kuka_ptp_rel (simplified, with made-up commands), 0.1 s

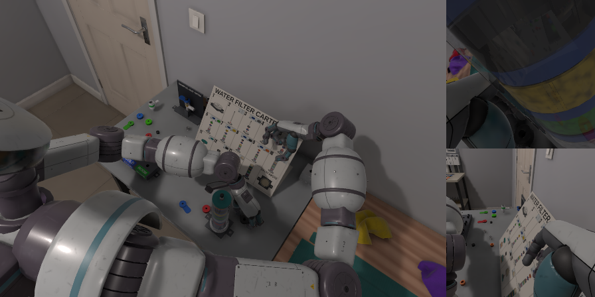R joints 47 62 -16 92 106 -84 -23, 615 -419 244, -33 33 -88, 71 71 0, 39, tips 22 17 145, 22 98 146, 9 54 93. L joints 73 -3 -86 84 75 -58 -35, 424 -393 22, -2 -4 -100, 42 91 -5, 45, tips 21 -25 153, 33 -91 154, 9 -90 154. Torso joints 502. Base. Camera -24 -402 1063, 57 15 -81, 31 -95 4

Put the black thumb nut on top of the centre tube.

R: PTP_REL {A1 -0.01, A2 0.03, A3 0.02, A4 0.08, A5 0.00, A6 0.02, A7 0.05}
R: GRIP(39.0)
L: PTP_REL {A1 0.01, A2 0.04, A3 0.01, A4 0.09, A5 -0.03, A6 0.00, A7 0.05}
L: GRIP(44.9)
